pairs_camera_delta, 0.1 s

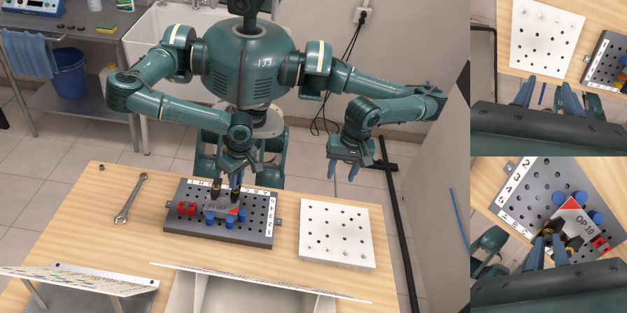R 2 77 1055, -6 73 68, -67 48 -57, 16. L 285 50 971, -5 73 68, -99 -14 7, 46. Base. Camera 874, 5 -73 -68

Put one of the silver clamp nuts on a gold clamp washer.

R: position x=+0 y=+5 z=+5 grip=-16 | L: position x=+0 y=+0 z=+0 rotation rx=+0.0 ry=+0.0 rz=+0.0
